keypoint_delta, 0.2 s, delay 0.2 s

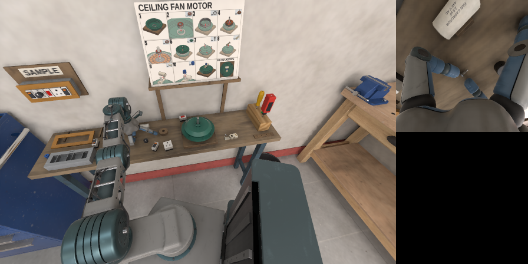R -380 716 596, 0 100 0, 24 1 -97, 20, tips 0 -19 127, 127 0 135, 0 20 128, -126 0 136. Base. Head -78 48. Camera 709, 0 74 67, 100 0 0

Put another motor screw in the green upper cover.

R499505500503500489499500508t500505500i497500503m500495500r502500503 B500500500 E500500
